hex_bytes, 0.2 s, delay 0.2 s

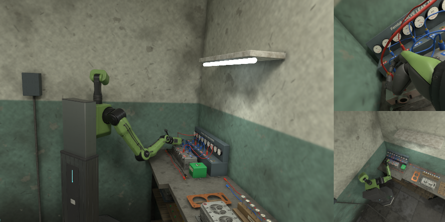R 132 595 1930, 12 39 91, 99 0 -12, 2, tips 18 34 106, 20 57 108, 7 46 62, -10 44 55. Base. Camera 1513, 1 16 99, 100 -5 0

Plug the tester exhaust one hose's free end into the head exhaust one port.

7E17FE809810812807FFF8008008007F180B80A800800800800800800800800800
